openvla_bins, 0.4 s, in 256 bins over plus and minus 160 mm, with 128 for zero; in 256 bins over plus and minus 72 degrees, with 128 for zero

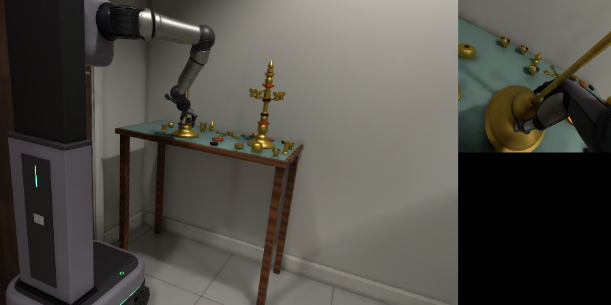R -211 -131 1512, -27 86 44, 74 -11 66, 45, tips 12 -1 105, 13 78 106, 5 37 56, -8 35 50. Base. Camera 1089, 10 -96 -25

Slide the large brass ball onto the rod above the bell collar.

137 128 123 128 128 128 145 128 128 127 128 128 128 128 128 132 128 127 131 128 128 128
